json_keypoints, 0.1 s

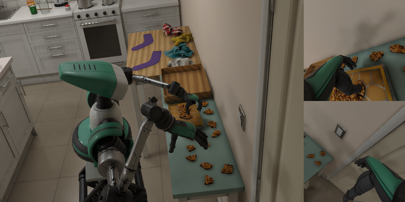R 317 -395 421, 3 -1 -100, 100 0 3, 96, tips 15 -12 123, 21 106 124, 4 106 125, -13 107 122, -28 104 102. L 517 288 69, 2 0 -100, -95 -30 -2, 56, tips 15 -11 125, 24 -82 125, 7 -82 126, -10 -40 66, -21 -39 59. Base. Camera 131 -1295 1229, 8 83 -54, 98 -17 -12
{"right": {"points": [314.0, -394.8, 541.0, 259.4, -395.4, 419.4, 375.4, -395.4, 422.7], "thumb": [15.0, -12.0, 123.1], "index": [21.1, 105.7, 124.2], "middle": [4.0, 106.3, 125.3], "ring": [-12.5, 106.7, 121.6], "little": [-28.1, 104.4, 102.2]}, "left": {"points": [514.9, 288.4, 189.3, 481.3, 277.0, 68.6, 553.6, 299.9, 70.1], "thumb": [14.9, -11.3, 124.5], "index": [23.6, -82.1, 125.5], "middle": [6.6, -82.0, 125.6], "ring": [-9.6, -40.5, 66.0], "little": [-21.4, -39.4, 59.1]}, "base": [0.0, 0.0, 0.000]}

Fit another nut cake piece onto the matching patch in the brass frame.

{"right": {"points": [314.0, -394.7, 540.9, 259.5, -395.4, 419.3, 375.4, -395.4, 422.6]}, "left": {"points": [513.4, 256.7, 190.0, 477.8, 256.6, 69.3, 553.9, 255.3, 70.8], "thumb": [15.0, -11.0, 124.5], "index": [23.6, -82.7, 125.4], "middle": [6.6, -82.1, 125.5], "ring": [-9.6, -40.8, 65.4], "little": [-21.3, -39.4, 59.1]}, "base": [0.1, -0.1, 0.000]}
